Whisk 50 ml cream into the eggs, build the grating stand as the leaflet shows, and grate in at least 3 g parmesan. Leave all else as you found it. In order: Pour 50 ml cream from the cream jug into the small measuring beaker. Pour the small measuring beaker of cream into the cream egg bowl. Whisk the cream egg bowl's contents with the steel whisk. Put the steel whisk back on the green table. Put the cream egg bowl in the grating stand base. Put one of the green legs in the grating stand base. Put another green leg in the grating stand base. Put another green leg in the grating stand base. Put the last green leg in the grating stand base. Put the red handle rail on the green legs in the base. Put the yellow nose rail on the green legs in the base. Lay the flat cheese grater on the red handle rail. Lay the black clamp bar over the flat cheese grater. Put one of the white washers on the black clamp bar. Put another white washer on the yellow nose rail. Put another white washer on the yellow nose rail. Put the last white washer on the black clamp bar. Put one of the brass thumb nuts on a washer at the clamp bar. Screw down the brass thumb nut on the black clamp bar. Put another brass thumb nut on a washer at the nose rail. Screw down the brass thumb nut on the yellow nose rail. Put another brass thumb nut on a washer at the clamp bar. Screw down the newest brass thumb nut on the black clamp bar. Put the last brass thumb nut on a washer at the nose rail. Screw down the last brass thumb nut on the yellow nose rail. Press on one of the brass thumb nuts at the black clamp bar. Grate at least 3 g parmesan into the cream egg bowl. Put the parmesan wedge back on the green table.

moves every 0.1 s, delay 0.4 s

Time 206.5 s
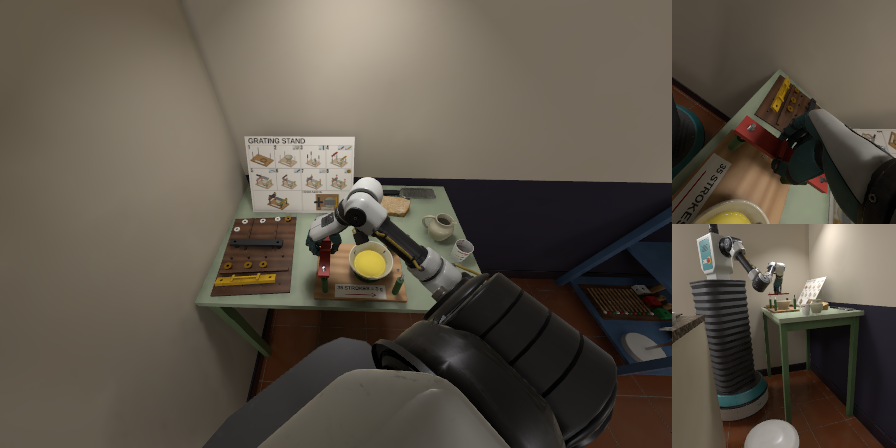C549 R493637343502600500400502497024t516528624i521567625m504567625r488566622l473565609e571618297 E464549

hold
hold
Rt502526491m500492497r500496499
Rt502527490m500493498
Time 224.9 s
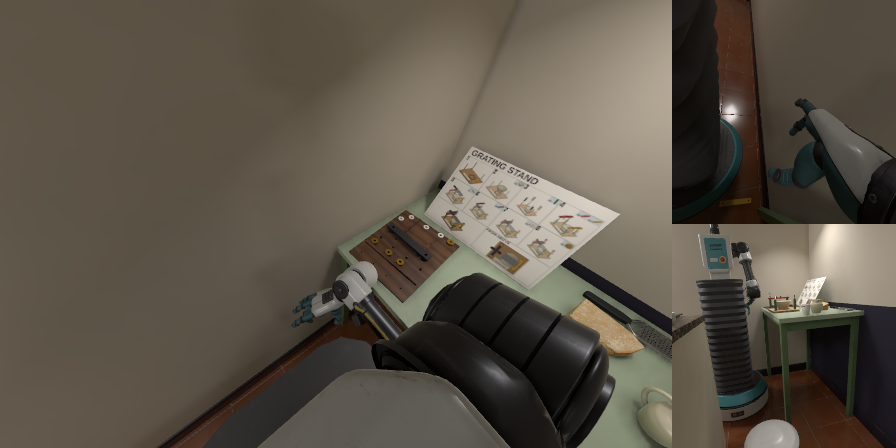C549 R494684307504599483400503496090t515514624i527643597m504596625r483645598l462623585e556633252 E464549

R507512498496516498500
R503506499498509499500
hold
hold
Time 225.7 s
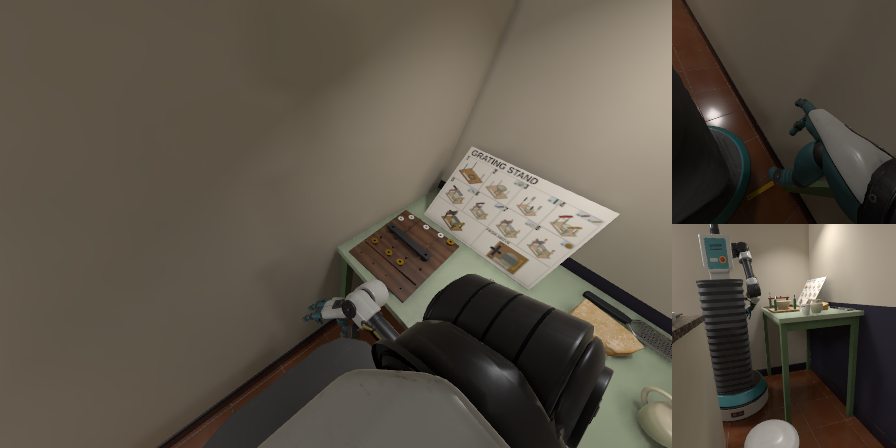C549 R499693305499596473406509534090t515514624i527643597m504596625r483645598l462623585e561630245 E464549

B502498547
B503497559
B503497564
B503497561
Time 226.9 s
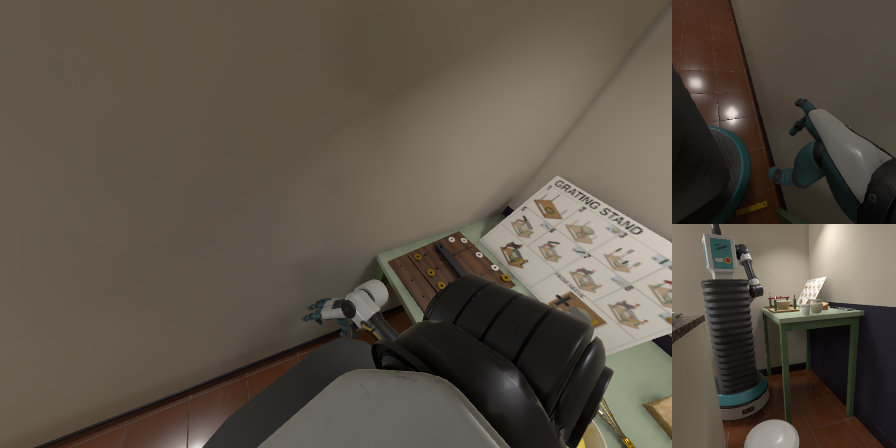C549 R498693305500596473406509533090t515514624i527643597m504596625r483645598l462623585e561630244 E464549

R500502510495503497500
R501503519490506495500
R503500527487509492500
R506497529486509489500
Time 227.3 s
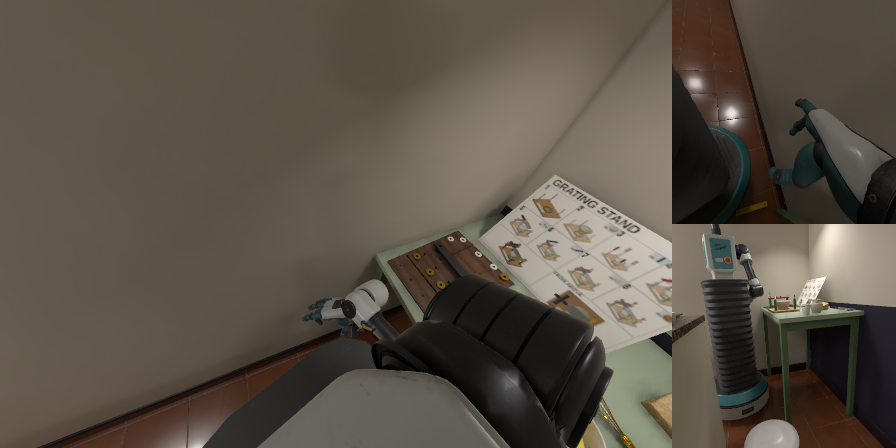C549 R498693305499596473406509533090t515514624i527643597m504596625r483645598l462623585e561630245 E464549

R509496525487512487500
R511498519490514488500
R512500513493517489500
R511502509496519490500
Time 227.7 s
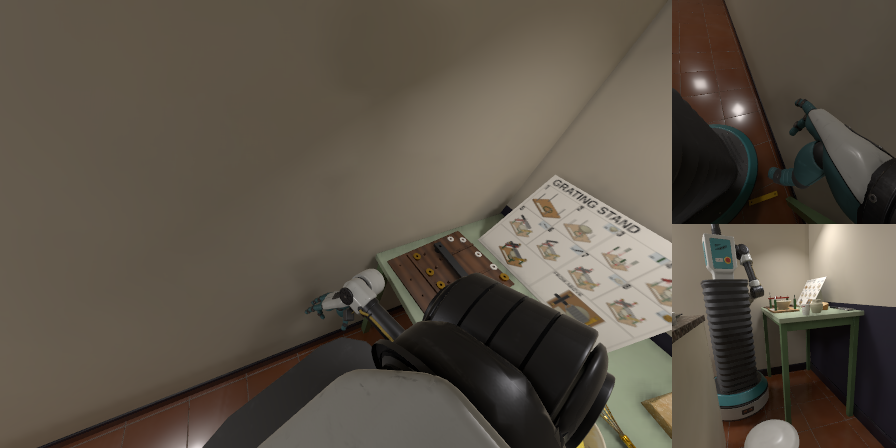C549 R500694313505591459411523540090t515514624i527643597m504596625r483645598l462623585e560632257 E464549

R510504506497520491500
R510506504498520492500
R510507503498520493500
R510508502498521494500
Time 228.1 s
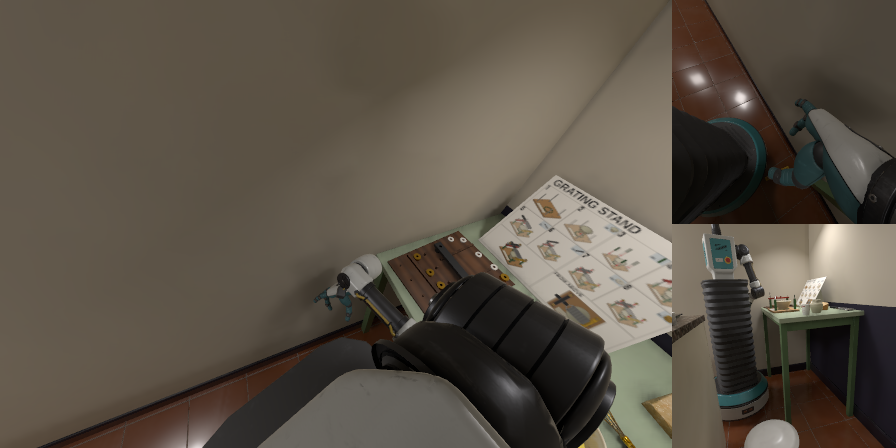C549 R504693318508585448423538551090t515514624i527643597m504596625r483645598l462623585e559632263 E464549

R509508501498521494500
R509509500499521495500
R509509499499520495500
R509509499499521495500
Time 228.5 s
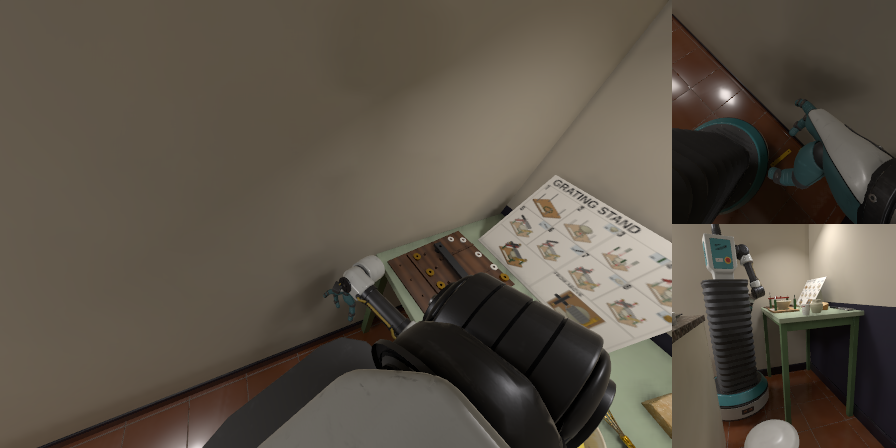C549 R508696319501583444446548569090t515514624i527643597m504596625r483645598l462623585e560632261 E464549

R509510498499521495500
R508511498499521496500
R508512498499521496500
R508512497499521496500
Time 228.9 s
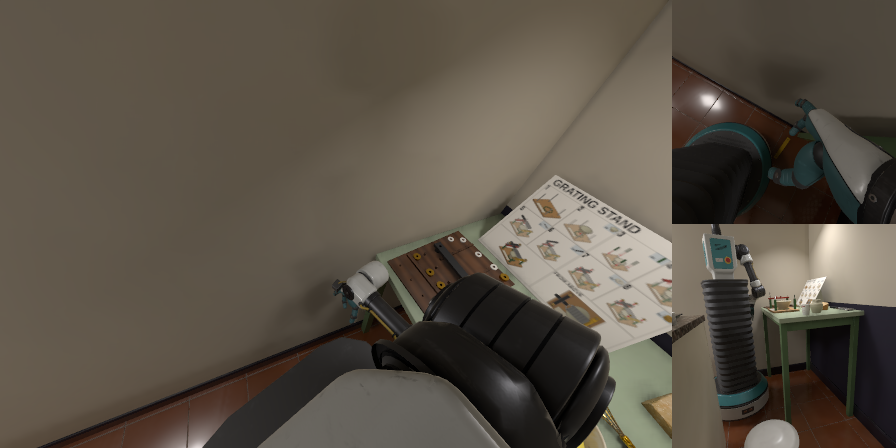C549 R511700319492582443466551579090t515514624i527643597m504596625r483645598l462623585e562631259 E464549

R508513497499521496500
R508513497499521496500
R508515497499522497500
R508515496499522497500
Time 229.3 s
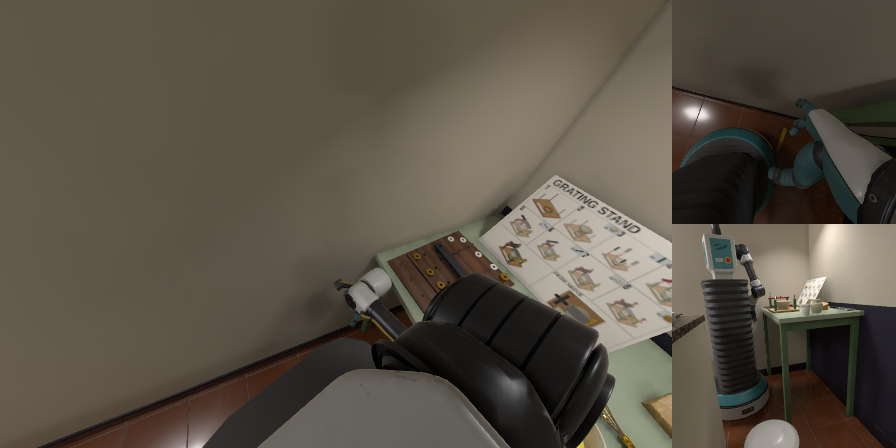C549 R515705319480582446495554584090t515514624i527643597m504596625r483645598l462623585e562631255 E464549

R508516495498521497500
R508517496498521497500
R507518496498521497500
R507520495499522497500
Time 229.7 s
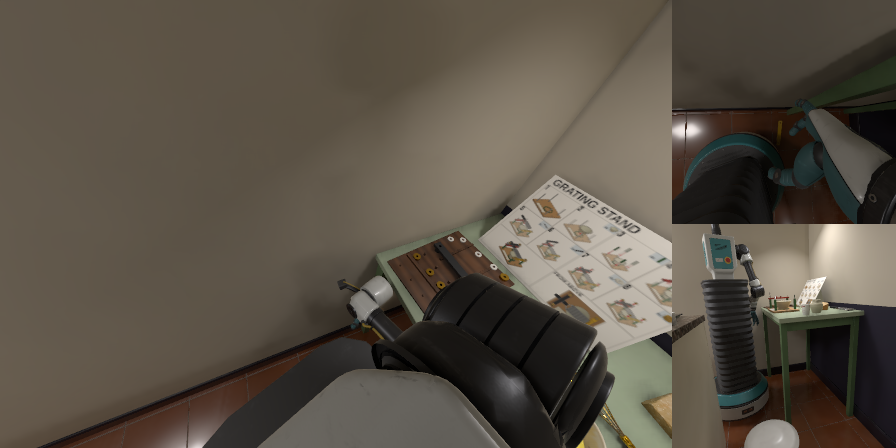C549 R518710318469582452521555581090t515514624i527643597m504596625r483645598l462623585e561631251 E464549

R507520495499521497500
R507522495498522497500
R507524495498521498500
R507527495498522498500
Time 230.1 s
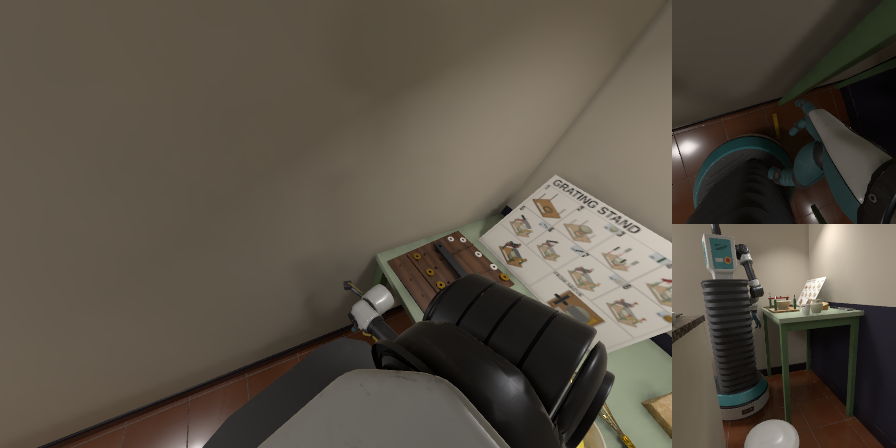C549 R520717317459582460544556570090t515514624i527643597m504596625r483645597l462624585e559631250 E464549

R507530494498521498500
R506533495498522497500
R506538495497521497500
R505542495497521498500
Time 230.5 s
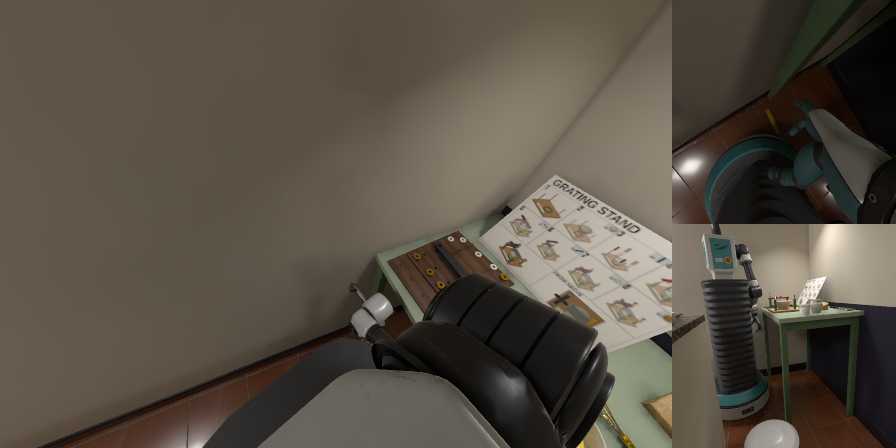C549 R523725315453582469561556556090t515514624i527643597m504596625r483645598l462623585e557632249 E464549

R504541496498517498500
R502537497498513498500
R501533498498510498500
R501527498498508499500
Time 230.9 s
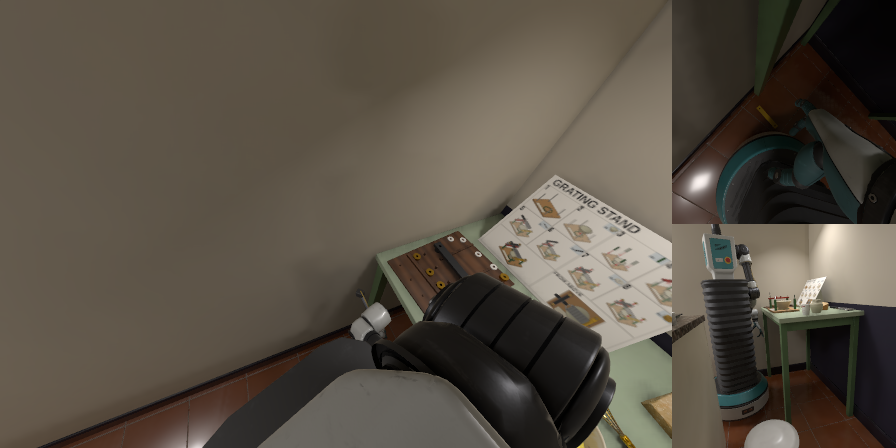C549 R525739314448583480575556535090t515514624i527643597m504596625r483645598l462623585e551634253 E464549

R501516498499505499500
hold
hold
hold
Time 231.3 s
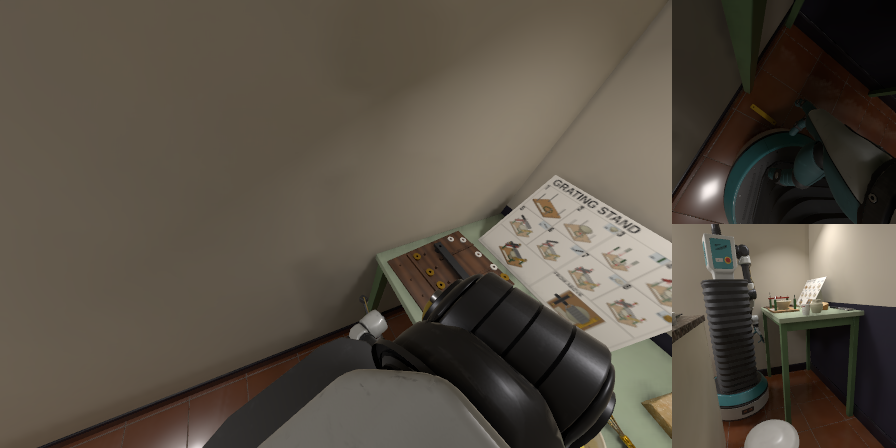C549 R526753313446583487581556520090t515514624i527643597m504596625r483645598l462623585e542636263 E464549

hold
hold
hold
hold
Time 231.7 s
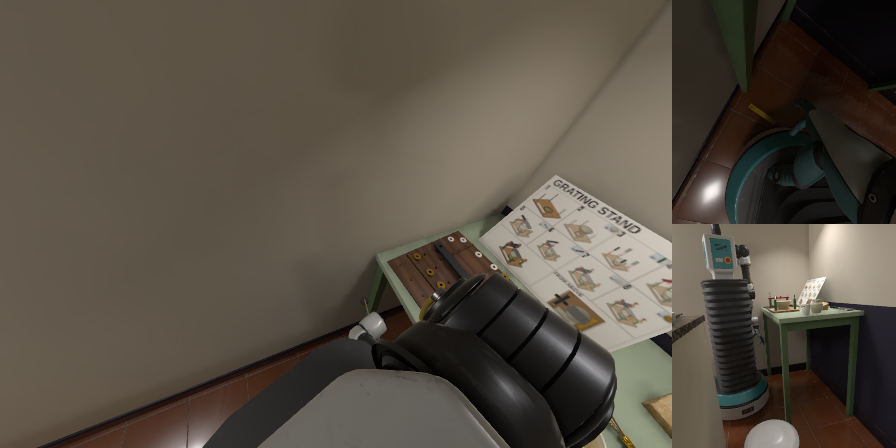C549 R527756313446583488581555518090t515514624i527643597m504596625r483645598l462623585e537636268 E464549

R500499500
R500502500e500503501
R500506500e500508501
R500512500e501514500
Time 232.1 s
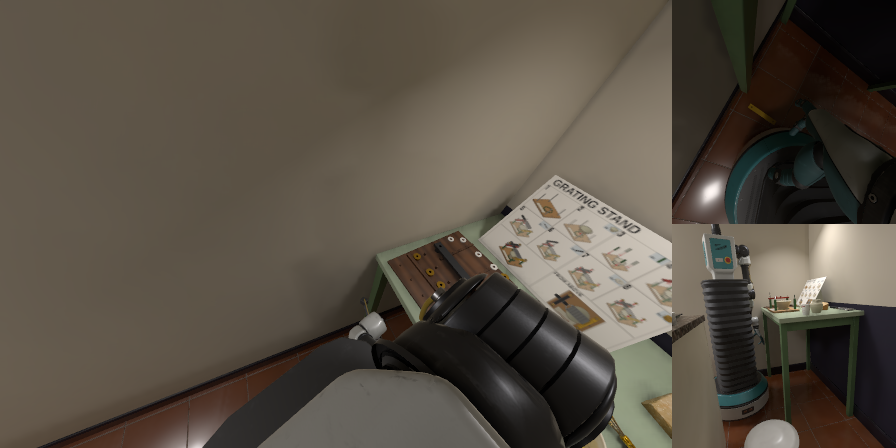C549 R527756313446583488581555518090t515514624i527643597m504596625r483645598l462623585e537636268 E464549

R499517500e501520499
R499523500e499524501
R499527500e497525505
R500529499e494525509
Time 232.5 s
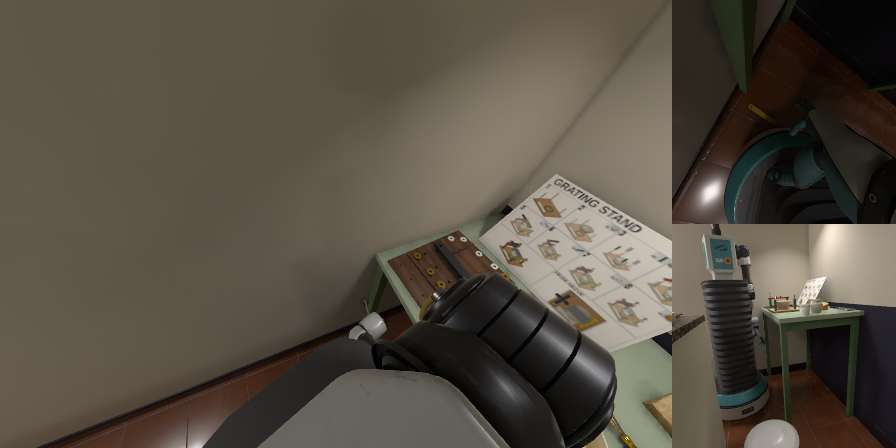C549 R527757312446583488581555518090t515514624i527643597m504596625r483645598l462623585e537636268 E464549

R500526499e497524505
R500523500e499524501
R500522500e501524499
R500521499e503525497
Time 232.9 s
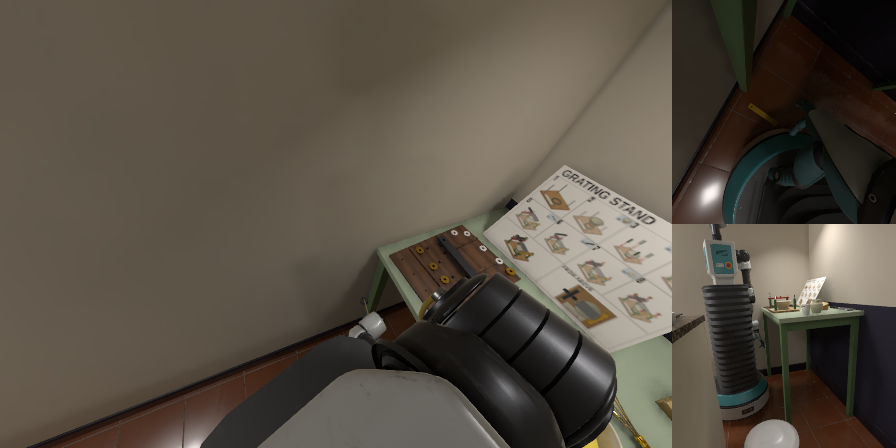C549 R528758311446583488581555517090t515514624i527643597m504596625r483645598l462624585e536635269 E464549

R500522499e502525498
R500521499e503525497
R500523500e500524501
R499522501500500499500e501525500
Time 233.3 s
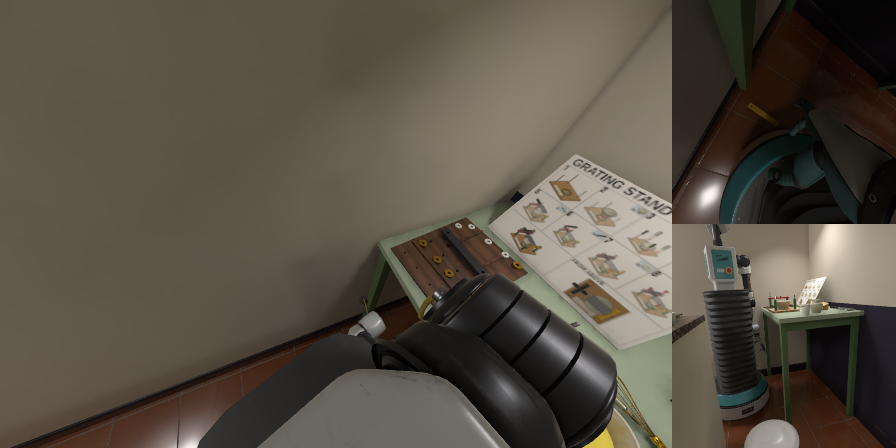C550 R529758310446583488581555518090t515514624i527643597m504596625r483645598l462623585e537634268 E464549

R500522500e502525498
R499522499e502526498
R500522498e503525498
R500523499e501525501
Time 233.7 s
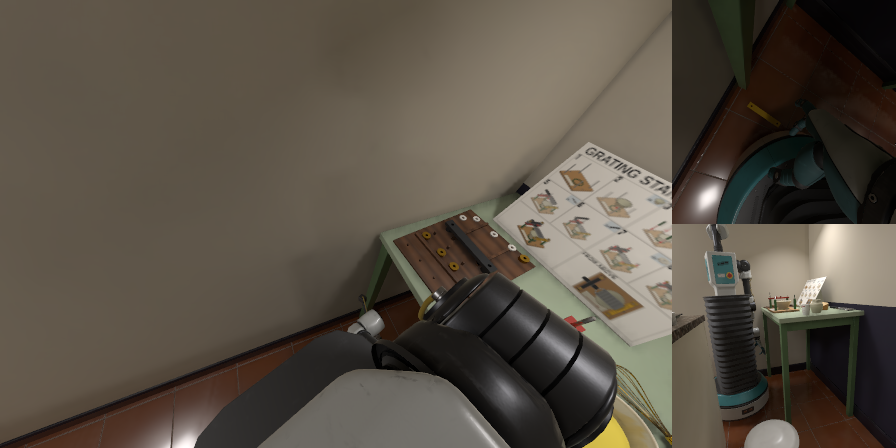C551 R530757308446583488582555517090t515514624i527643597m504596625r483645598l462623585e539634266 E464549

R500522500e502525499
R500522500e502525500
R500522500e502525500
R500522499e501524500
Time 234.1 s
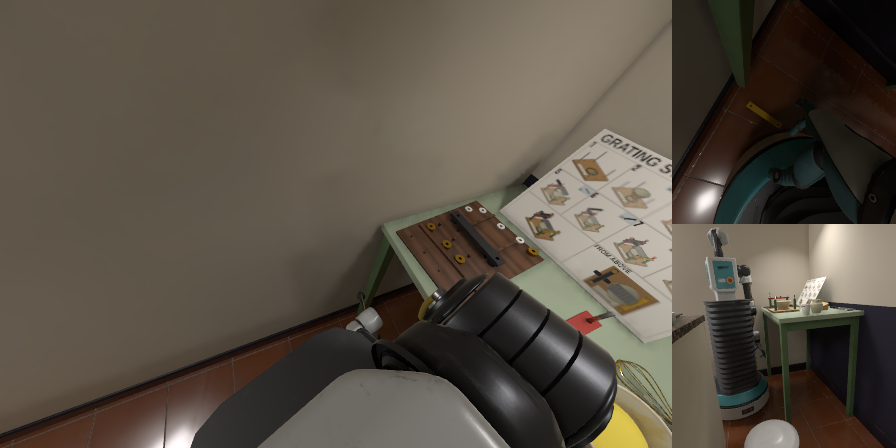C552 R532756305447584488582555517090t515514624i527643597m504596625r483645598l462623585e541634262 E464549

R499522500e501524500
R499521500e503524498
R499522500e502525499
R500522500e503525499
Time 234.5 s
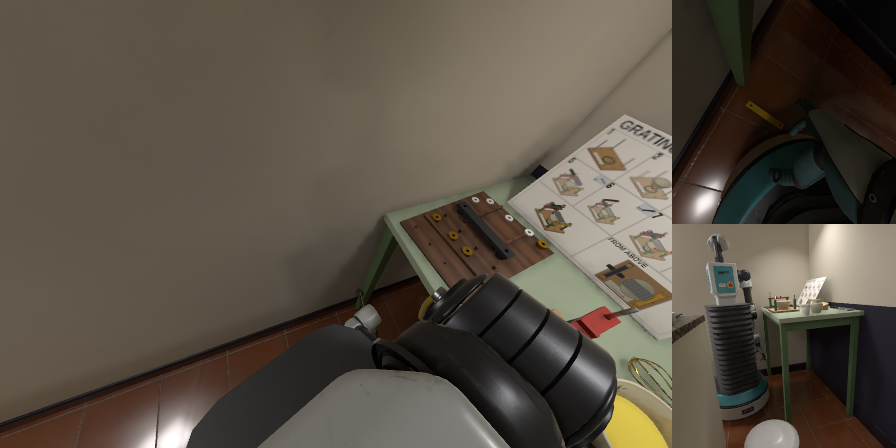C554 R535756302447584488582555517090t515514624i527643597m504596625r483645598l462623585e545634258 E464549

R500522500e502525499
R499520501e504525498
R499518501e506524495
R499513501e508522493
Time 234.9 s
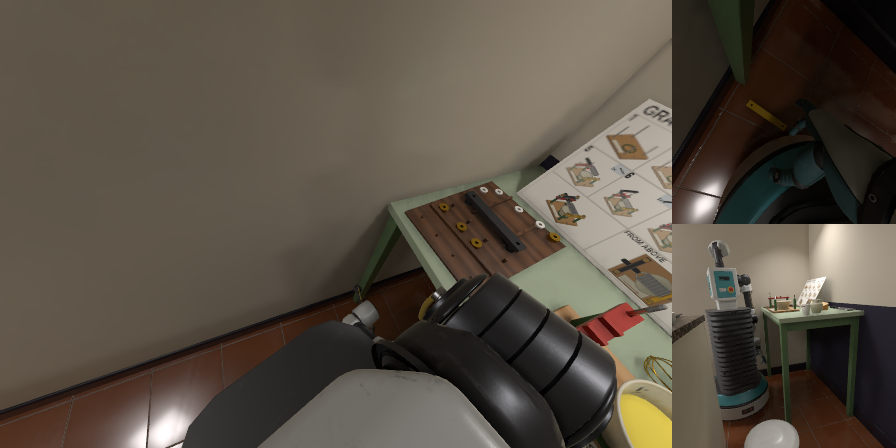C555 R538754298447584488582555517090t515514624i527643597m504596625r483645598l462623585e548633254 E464549

R499508501500500501500e506514495
R498502501
hold
R500499499
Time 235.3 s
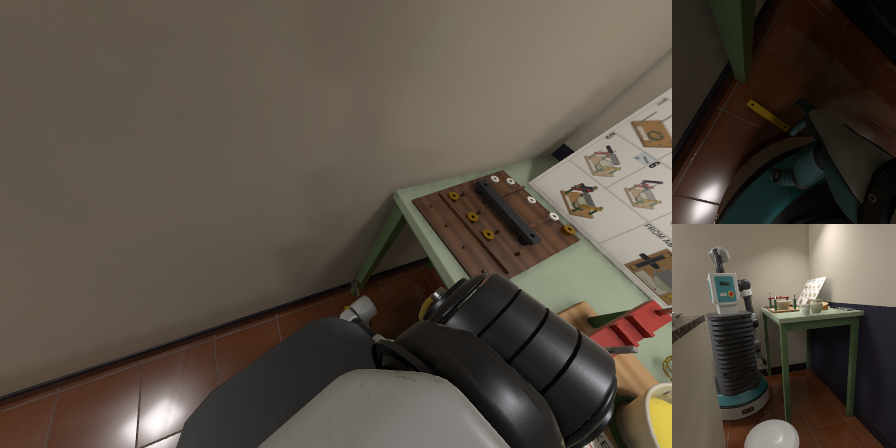C557 R541751294447584488582554517090t515514624i527643597m504596625r483645598l462623585e553632247 E464549

hold
hold
hold
R501500499 B500500501
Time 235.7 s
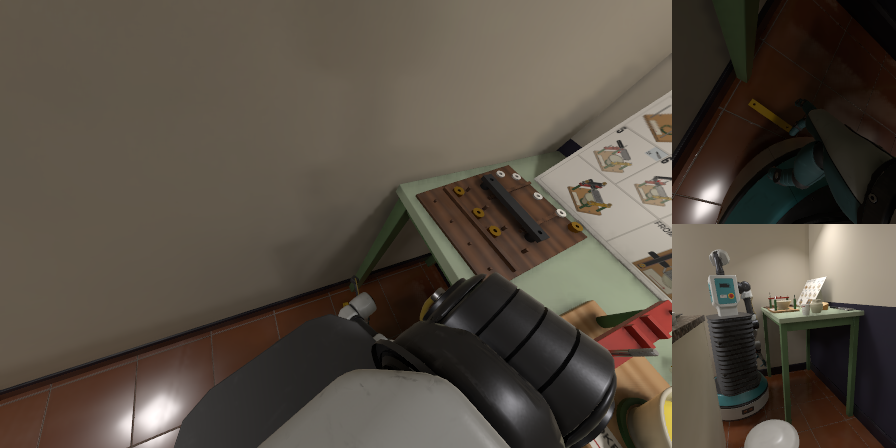C557 R541749294446583488582555517090t515514624i527643597m504596625r483645598l462623585e554631246 E464549

R503499498500501500500 B500500504
R505499497500502500500 B500500509
R508499496500503500500 B500500513
R510500495500504500500 B500500516
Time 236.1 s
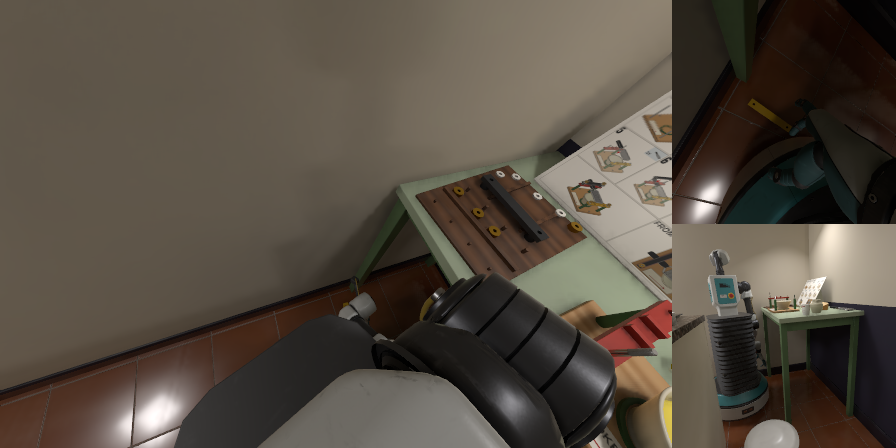C557 R541750293446583488582555516090t515514624i527643597m504596625r483645598l462623585e554631246 E464549

R512499494500504499500 B500500519
R513499494501504499500 B500500521
R513499494501505500500 B500500522
R514499493500505500500 B500500522
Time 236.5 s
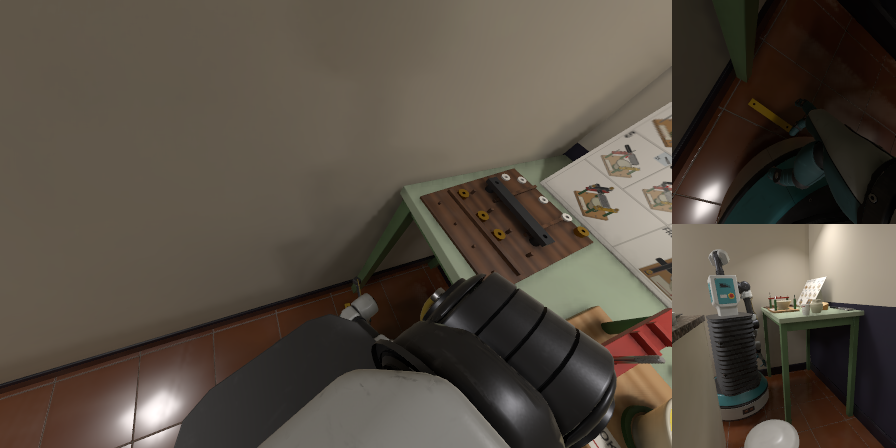C557 R543750293446583490582555514090t515514624i527643597m504596625r483645598l462623585e555631245 E464549

R513499494500505500500 B500500521
R511499494500504500500 B500500520
R509499494500504500500 B500500517
R508499495 B500500513
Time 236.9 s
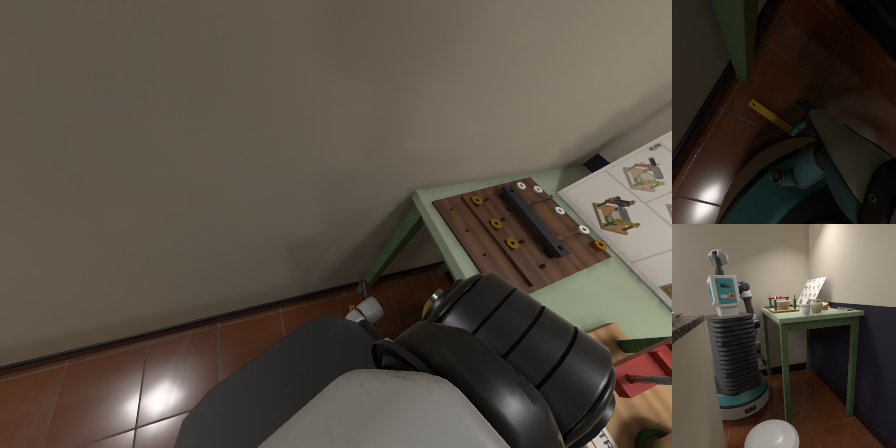C557 R548750291445583494583555510090t515514624i527643597m504596625r483645598l462623585e558630243 E464549

R506499497500502500500 B500500509
R503499498 B500500505
hold
hold
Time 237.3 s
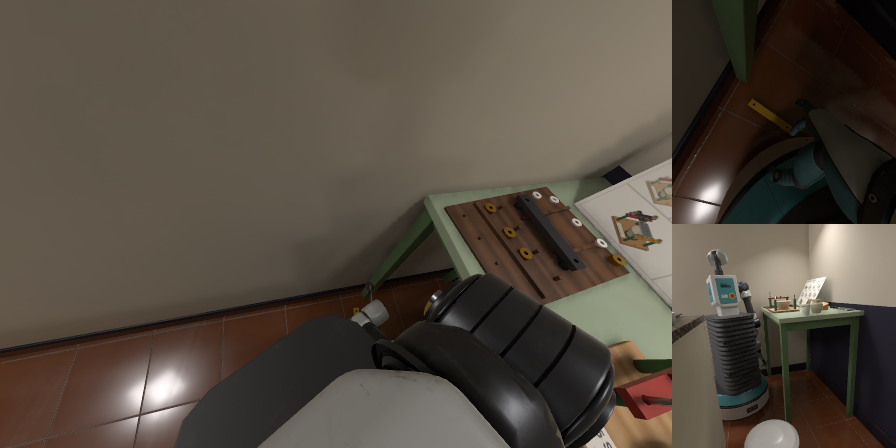C557 R552750289445583496583555505090t515514624i527643597m504596625r483645598l462623585e561630242 E464549

hold
R500502499e500503501
R501508498e500509500
R502515497e501516500
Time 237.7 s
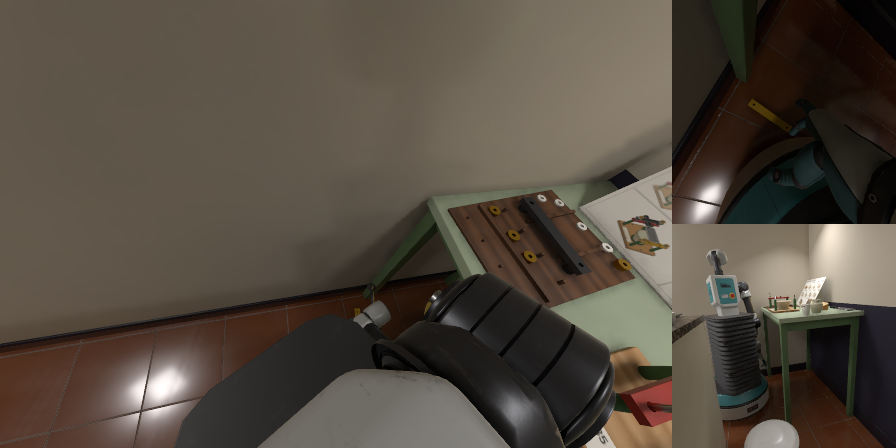C557 R553750288445583497583555504090t515514624i527643597m504596625r483645598l462623585e562629242 E464549

R502522497499500499500e500522501
R501527499e498526504
R500529499e497528505
R500526499e500526502
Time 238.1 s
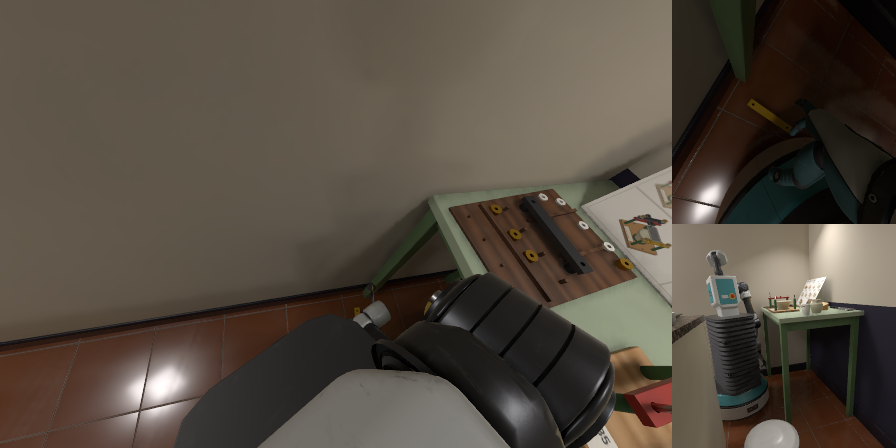C558 R554750286445583497583555504090t515514624i527643597m504596625r483645598l462623585e562629241 E464549

R500523498e502525499
R500522500e503525499
R501523499e503525499
R501523500e502526500
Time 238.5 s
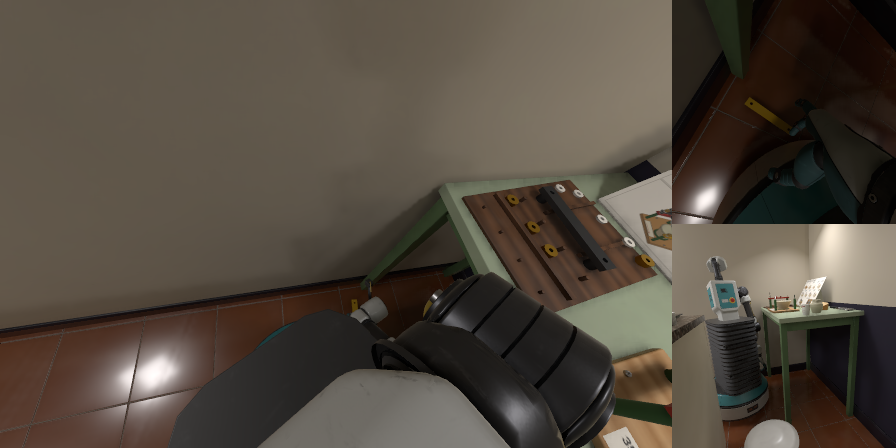C560 R558749281446584496584554503090t515514624i527643597m504596625r483645598l462623585e565626237 E464549

R500522499e503525498
R500521500500500500500e503524498
R500521500e503525498
R500522500e503525500
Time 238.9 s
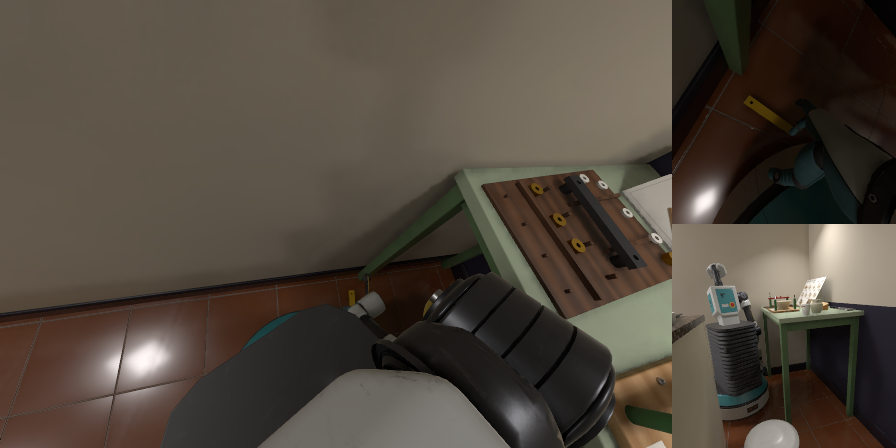C562 R563745273446584497584554502090t515514624i527643597m504596625r483645598l462623585e570624229 E464549

R499523501e502525500
R499522501e503525499
R499522502e503526500
R498520502501500501500e503524499
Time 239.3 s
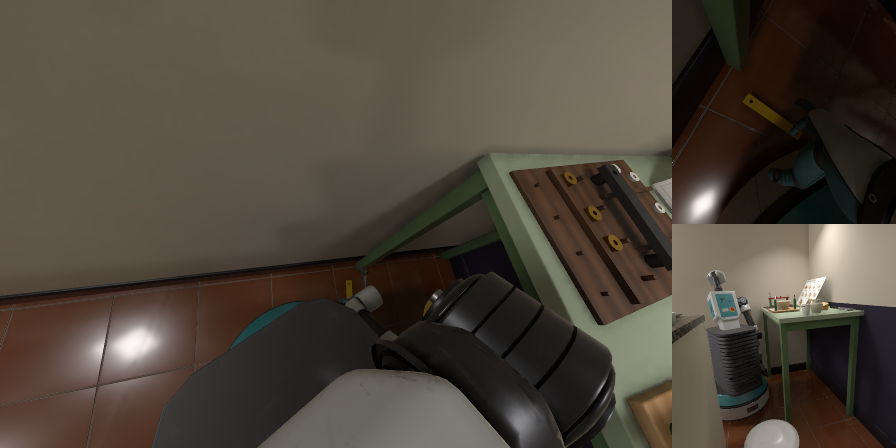C564 R568740266446584497584554501090t515514624i527643597m504596625r483645598l462624585e575619222 E464549

R498517503e504522498
R497511503e505517496
R498504503501500500500
hold
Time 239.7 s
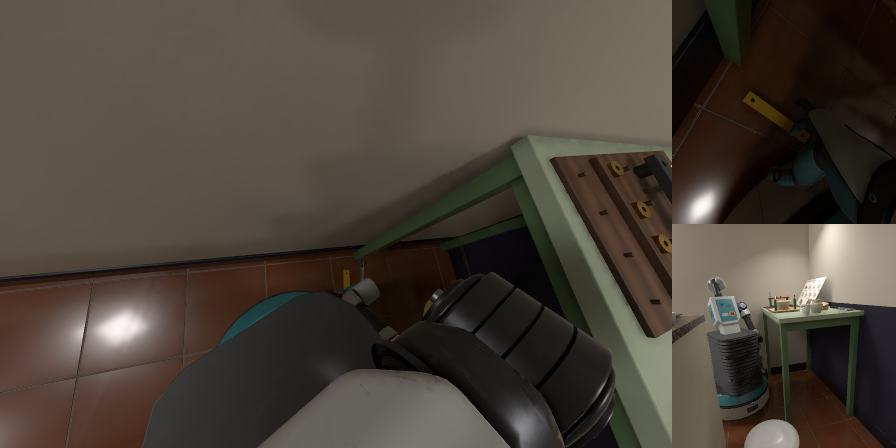C566 R572735259446584498584554499090t515514624i527643597m504596625r483645598l462623585e579614214 E464549

R500498501
hold
R500500499
hold
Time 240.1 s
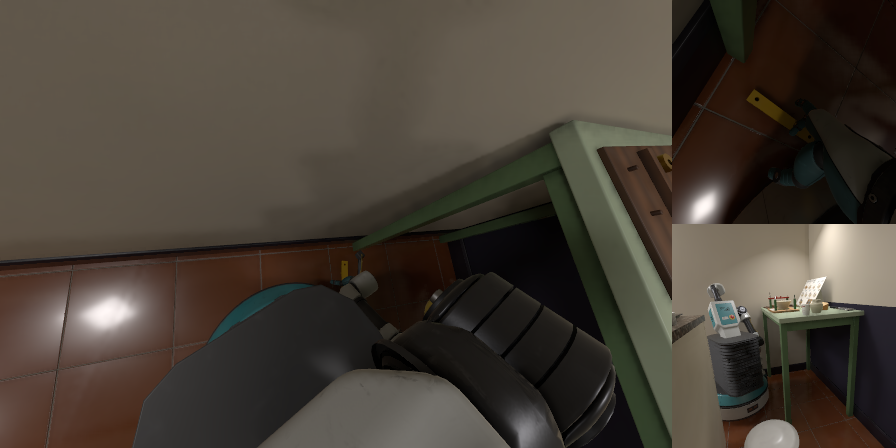C567 R574729256445584500584555499090t515514624i527643597m504596625r483645598l462623585e583610207 E464549

B501501498
B502504489
B505509476
B508515463
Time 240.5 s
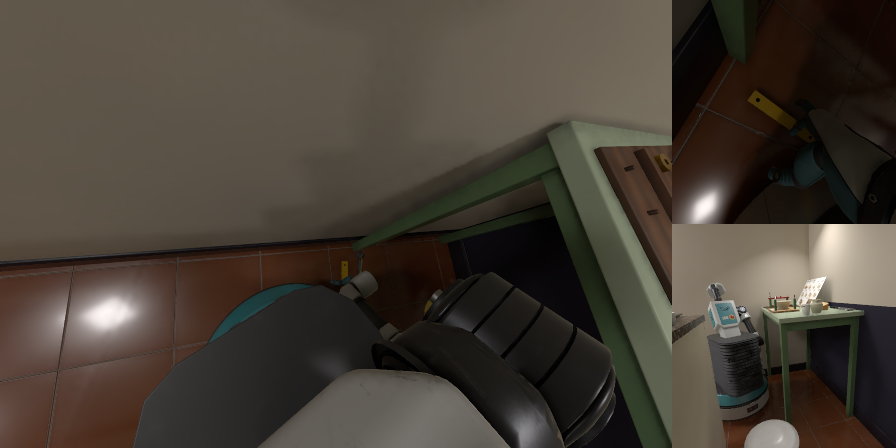C567 R573729256445583500583555499090t515514624i527643597m504596625r483645598l462623585e583610208 E464549

B511520452
B513523442
B515525433
B518528425
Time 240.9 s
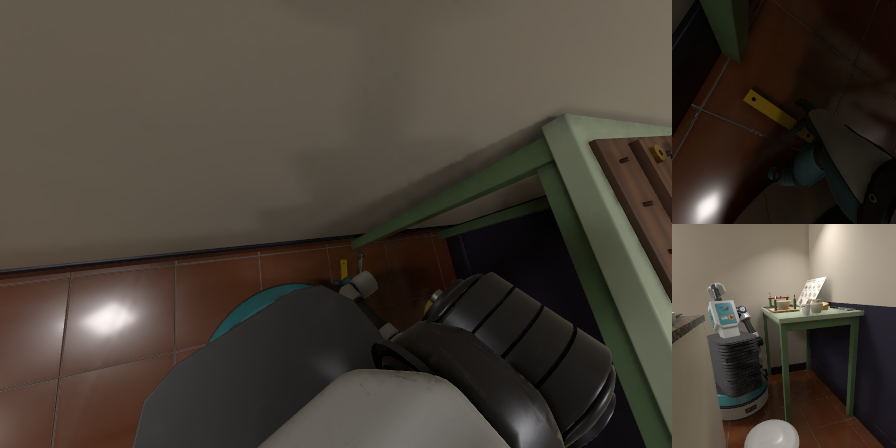C567 R573730256445583500583555499090t515514624i527643597m504596625r483645598l462624585e582610208 E464549

B519530421
B519531418
B519531418
B519530420
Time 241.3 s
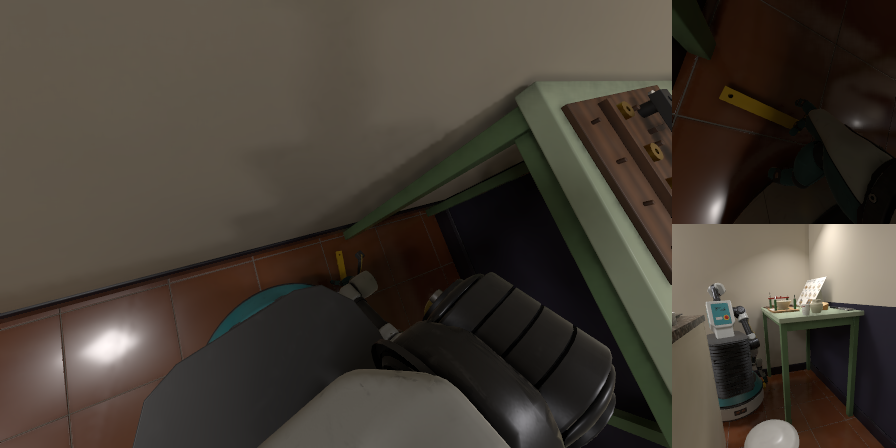C567 R573729256445584500584555499090t515514624i527643597m504596625r483645598l462623585e583610210 E464549

B518529424
B516527431
B514524438
B512520446
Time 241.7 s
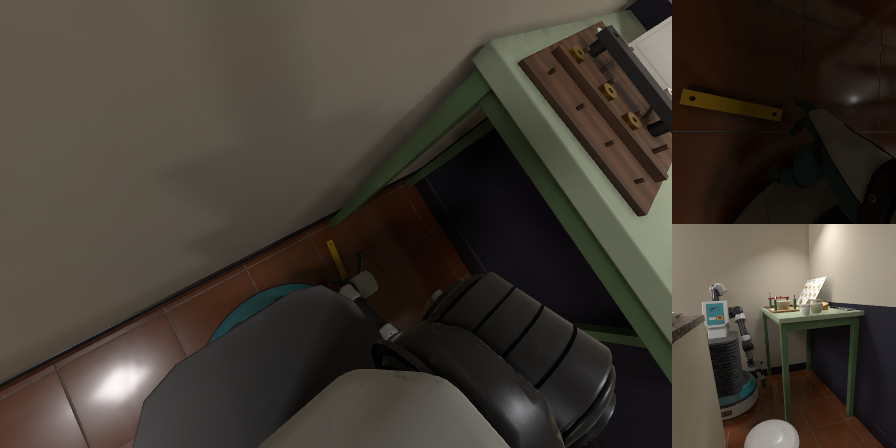C567 R573729257445583500583555499090t515514624i527643597m504596625r483645598l462623585e583610208 E464549

B509515459
B506511471
B503506485
hold
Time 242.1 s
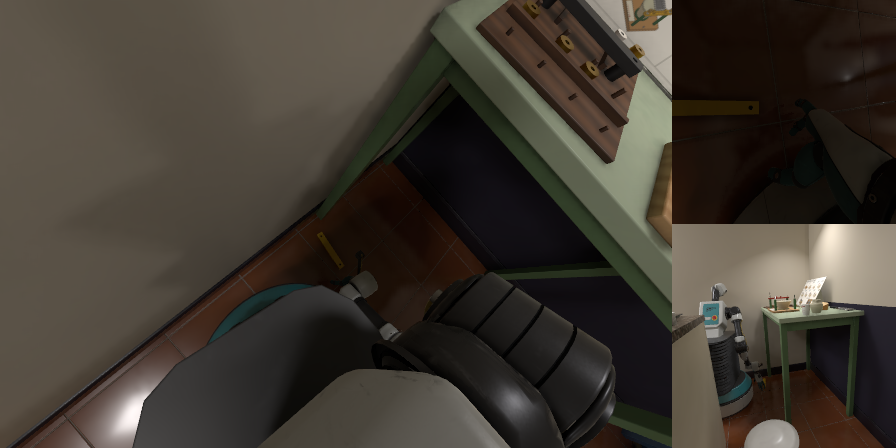C567 R574729257445584500584555499090t515514624i527643597m504596625r483645598l462623585e584610209 E464549

hold
hold
B500500499
R499498500
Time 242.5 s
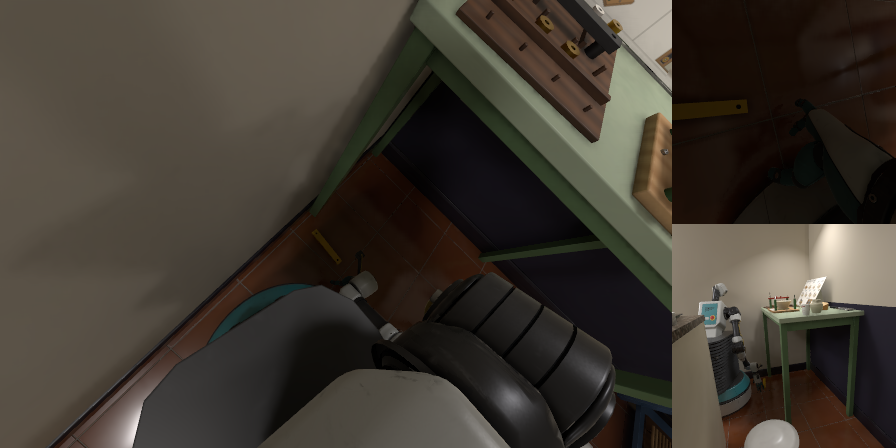C567 R574729256445584500584555499090t515514624i527643597m504596625r483645598l462623585e583610208 E464549

R497499500501499502500
R495499501501498503500
R493500502501497505500
R491500504502496505500
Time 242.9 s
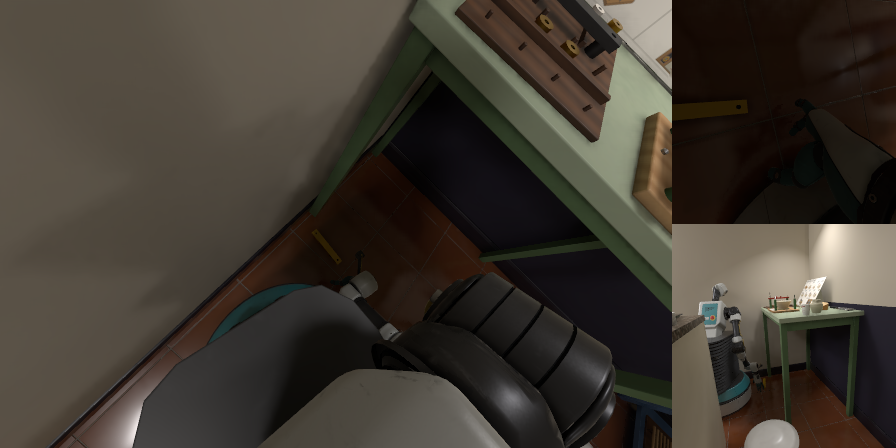C567 R573730256445584500584555499090t515514624i527643597m504596625r483645598l462623585e582610208 E464549

R489500505503495507500
R487500505504494508500
R486499506504493509500
R485499508505492509500
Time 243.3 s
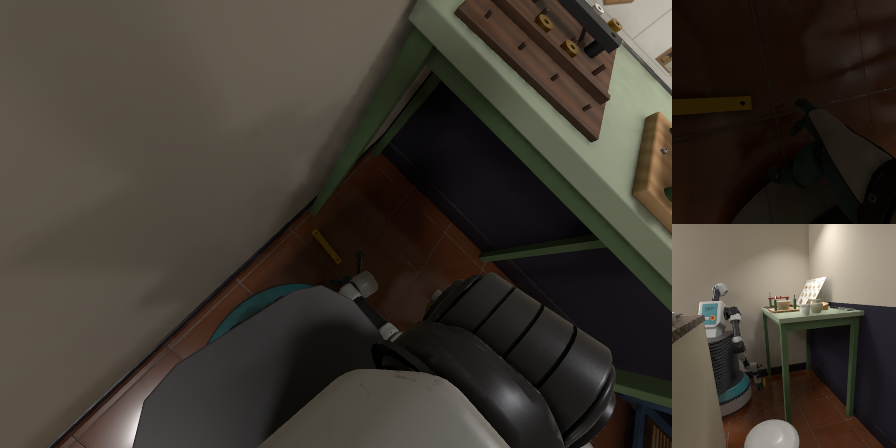C567 R571730257441581499581559502090t515514624i527643597m504596625r483645598l462623585e583610208 E464549

R484498510507492509500
R483497511509492509500
R483496513510492510500
R483495515511492509500
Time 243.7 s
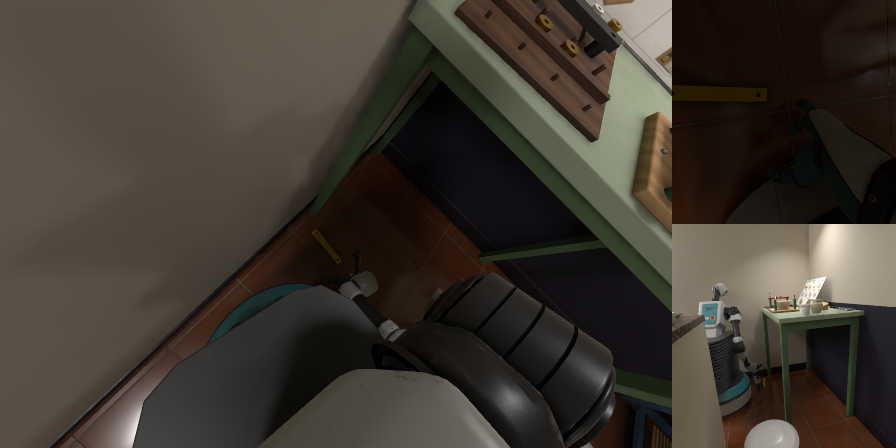C567 R565730259432574498573567512090t515514624i527643597m504596625r483645598l462623585e583611210 E464549

R484494518513492508500
R485494518515492507500
R487493521517493506500
R489493522517494504500
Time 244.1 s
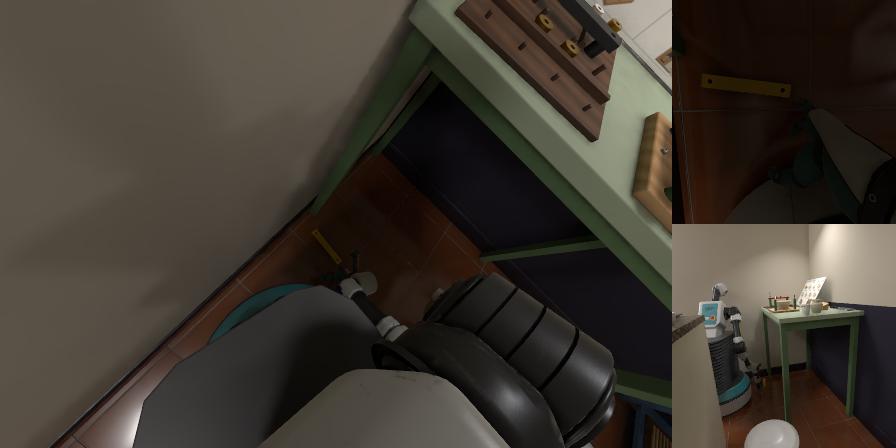C567 R559729264424565499562573528090t515514624i527643597m504596625r483645598l462623585e583612212 E464549

R491492523518495502500
R494492524519496499500
R497492524519497497500
R500493525518498495500
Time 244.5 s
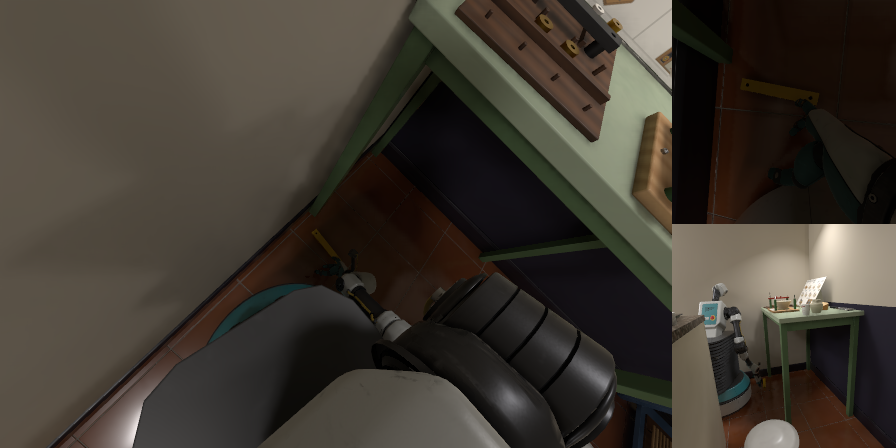C567 R554727271419559503554571546090t515514624i527643597m504596625r483645598l462623585e582612214 E464549

R503493525517499492500
R505494524516500490500e499503509
R508495522515501488500e500502509
R511497521513503486500e501502511
